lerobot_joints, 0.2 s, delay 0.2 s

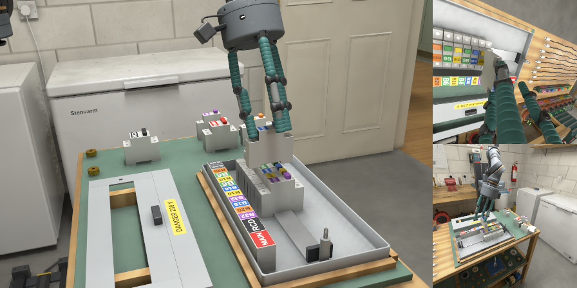R joints 12 7 52 67 -44 61 -79, 674 -313 186, 6 -41 -91, 85 -46 27, 53. Torso joints 873. Base. Camera 440 -896 428, 21 89 -40, 97 -25 -5
{"j1.pos": 12.3, "j2.pos": 7.2, "j3.pos": 52.3, "j4.pos": 67.1, "j5.pos": -44.2, "j6.pos": 60.6, "j7.pos": -79.1, "grip.pos": 41, "t1.pos": 872.7, "forward.pos": 0.0, "left.pos": 0.0, "turn_left.pos": 0.0}

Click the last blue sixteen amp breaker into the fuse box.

{"j1.pos": 16.0, "j2.pos": 6.3, "j3.pos": 63.6, "j4.pos": 54.1, "j5.pos": -43.4, "j6.pos": 60.7, "j7.pos": -82.2, "grip.pos": 34, "t1.pos": 872.8, "forward.pos": 0.0, "left.pos": -0.2, "turn_left.pos": 0.0}
